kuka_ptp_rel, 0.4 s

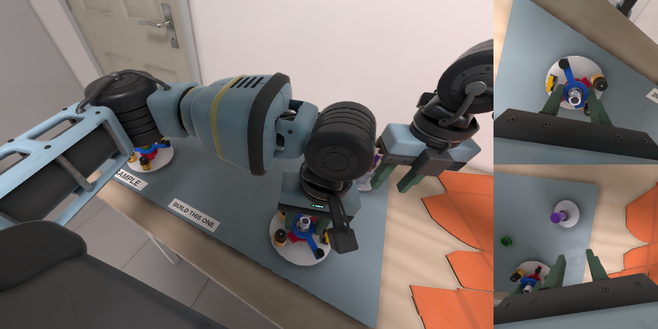R joints 126 31 -82 95 -87 98 52, 540 -138 106, 1 0 -100, 21 -98 0, 39. L joints 122 14 -86 108 90 -94 103, 421 -4 56, 0 0 -100, -17 99 0, 44. Torso joints 314. Base. Head 22 47. Camera 217 30 414, 63 26 -73, 38 -93 0

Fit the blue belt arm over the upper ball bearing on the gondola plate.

R: PTP_REL {A1 -0.04, A2 -0.07, A3 -0.02, A4 -0.27, A5 -0.02, A6 -0.01, A7 -0.20}
L: PTP_REL {A1 -0.88, A2 -0.02, A3 -0.71, A4 -0.20, A5 -1.05, A6 0.61, A7 -0.23}
L: GRIP(34.0)
